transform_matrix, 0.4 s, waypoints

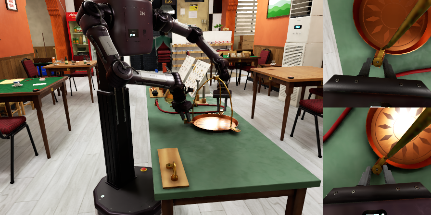R 324 158 42, 5 37 -93, 99 -13 0, 32. L 411 428 41, 17 -33 -93, -89 -46 0, 32. Base. Camera 979 -826 492, -62 73 -31, 77 64 -3
right matrix: 0.118 0.992 0.046 0.324 0.919 -0.127 0.374 0.158 0.377 -0.002 -0.926 0.042; gripper: 0.032
left matrix: 0.430 -0.886 0.173 0.411 -0.821 -0.464 -0.332 0.428 0.374 0.000 -0.927 0.041; gripper: 0.032
base: 0.000 0.000 0.000

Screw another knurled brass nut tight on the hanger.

right matrix: -0.391 0.906 -0.162 0.326 0.840 0.423 0.340 0.158 0.376 -0.004 -0.926 0.042; gripper: 0.000
left matrix: 0.908 -0.187 0.375 0.410 -0.169 -0.982 -0.080 0.425 0.383 0.010 -0.924 0.041
